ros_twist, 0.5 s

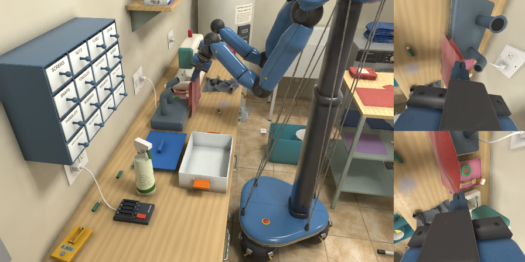R 540 -191 230, 40 8 -91, 92 0 40, 3. L 540 13 230, 41 -8 -91, 91 -1 41, 2. Base. Camera 271 1453 884, 14 -82 -55, -99 -17 0

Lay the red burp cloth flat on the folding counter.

right_twist: {linear: {x: -0.076, y: 0.004, z: -0.090}, angular: {x: 0.01, y: 0.02, z: 0.00}}
right_gripper: {position: 0.005}
left_twist: {linear: {x: -0.075, y: -0.003, z: -0.088}, angular: {x: -0.02, y: 0.05, z: 0.00}}
left_gripper: {position: 0.001}
cmd_vel: {linear: {x: 0.000, y: 0.000}, angular: {z: 0.000}}
